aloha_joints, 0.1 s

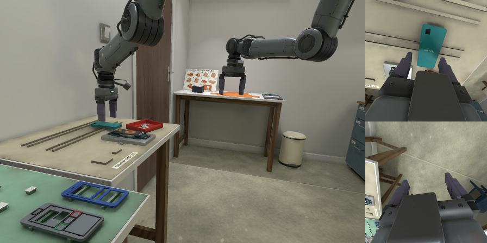R joints 8 -4 -13 89 -14 -98 27, 462 -120 165, 0 0 -100, 0 -100 0, 94. L joints 14 11 22 60 -22 -76 57, 465 446 55, 0 0 -100, 86 -51 0, 70. Torso joints 647. Base. Camera -489 376 268, 94 -26 -24, -25 -97 4
[0.240, 0.199, 0.381, 1.049, -0.380, -1.331, 0.991, 0.75, 0.133, -0.062, -0.219, 1.559, -0.246, -1.705, 0.469, 1.00, 0.647, 0.000, 0.000, 0.000]

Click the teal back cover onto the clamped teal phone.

[0.292, 0.226, 0.354, 0.949, -0.356, -1.282, 0.977, 0.75, 0.132, -0.063, -0.217, 1.558, -0.246, -1.706, 0.468, 1.00, 0.647, 0.000, 0.000, 0.000]
